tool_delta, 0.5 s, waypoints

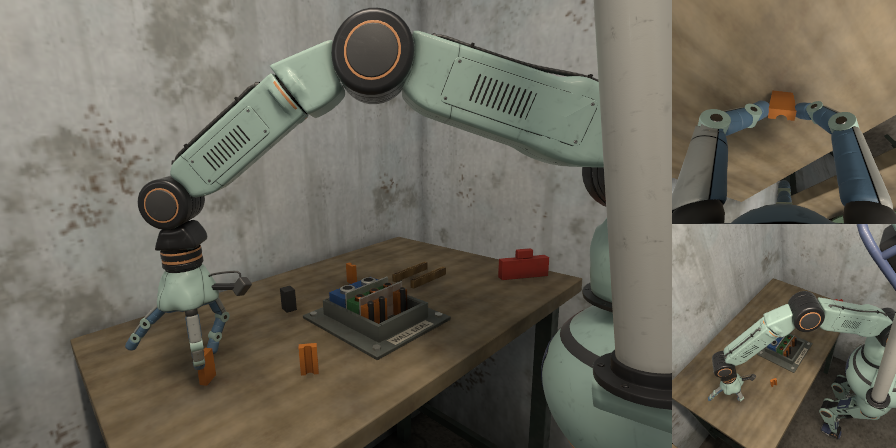R -245 345 589, 1 100 0, -60 0 -80, 90, tips 0 -26 147, 18 11 148, -97 56 127. Base. Camera 397, -1 24 97, 100 6 0

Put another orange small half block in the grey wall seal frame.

R501500414500500500485t500506498i494492497m500499500
